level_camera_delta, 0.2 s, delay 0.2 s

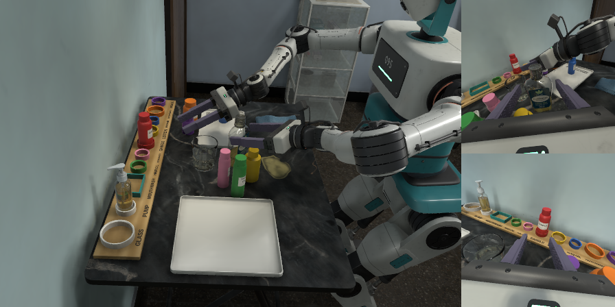R -102 621 1058, -86 41 -29, -32 -1 95, 58. L 82 598 980, -77 34 54, 58 0 82, 93. Base. Camera 710, 4 56 82, 100 -7 0

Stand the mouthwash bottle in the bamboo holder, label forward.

R571505513501479495500 L479510515 B500500500
